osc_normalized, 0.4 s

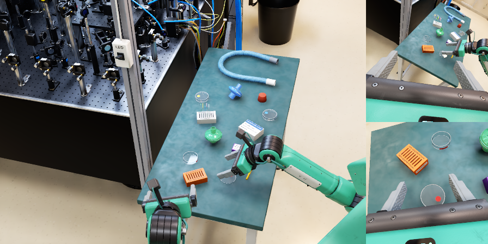R 680 -123 68, 67 34 -66, 46 -89 1, 82. L 558 214 316, 65 -62 -44, -64 -76 13, 110. Base. Camera -122 713 1332, 57 -47 -67, -67 -74 -5

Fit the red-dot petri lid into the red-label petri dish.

[-0.004, -0.006, -0.028, 0.000, 0.000, 0.000, -0.49, 0.000, 0.000, 0.000, 0.000, 0.000, 0.000, -1.00, 0.000, 0.000, 0.000]
